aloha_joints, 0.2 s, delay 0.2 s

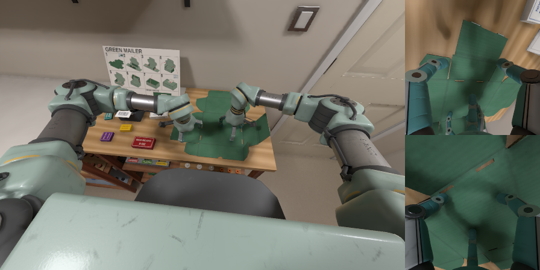R joints 76 22 -96 84 -130 93 96, 529 -99 867, 0 0 -100, -50 87 0, 99, tips 0 -58 147, 50 29 147, -50 29 147. L joints 77 33 -96 120 -157 105 105, 472 125 923, 31 4 -95, 63 74 24, 100, tips 0 58 146, 50 -29 147, -50 -29 147. Torso joints 435. Base. Head 6 56. Camera 97 8 1457, 54 6 -84, 11 -99 0
[1.347, 0.572, -1.672, 2.088, -2.746, 1.826, 1.824, 0.71, 0.000, 0.058, 0.146, 0.050, -0.029, 0.147, -0.050, -0.029, 0.147, 1.326, 0.391, -1.673, 1.469, -2.268, 1.617, 1.681, 0.70, 0.000, -0.058, 0.147, 0.050, 0.029, 0.147, -0.050, 0.029, 0.147, 0.435, 0.000, 0.000, 0.000, 0.108, 0.986]

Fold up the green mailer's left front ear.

[1.362, 0.591, -1.744, 2.132, -2.794, 1.807, 1.997, 0.70, 0.000, 0.058, 0.146, 0.050, -0.029, 0.146, -0.050, -0.029, 0.147, 1.300, 0.379, -1.678, 1.429, -2.272, 1.595, 1.669, 0.70, 0.000, -0.058, 0.146, 0.050, 0.029, 0.147, -0.051, 0.029, 0.147, 0.434, 0.000, 0.000, 0.000, 0.108, 0.985]
